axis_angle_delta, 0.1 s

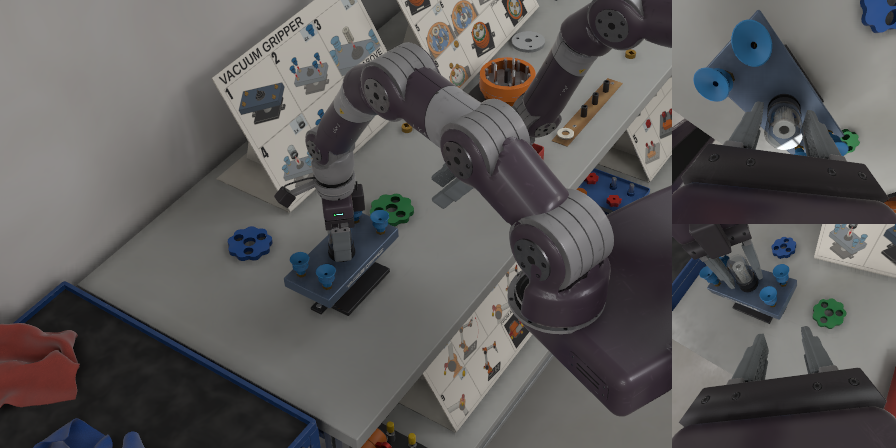R 499 77 154, 39 59 -71, 83 -55 -1, 47. L 536 265 103, 0 -1 -100, 90 -43 1, 55. Base. Camera -716 896 1432, 66 -33 -68, -51 -86 -8

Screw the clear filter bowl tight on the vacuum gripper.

right position: 0.0 0.0 0.0
left position: 0.0 0.0 -0.1; rotation: 0.00 0.00 1.00 28.0
base: 0.0 0.0 0.0
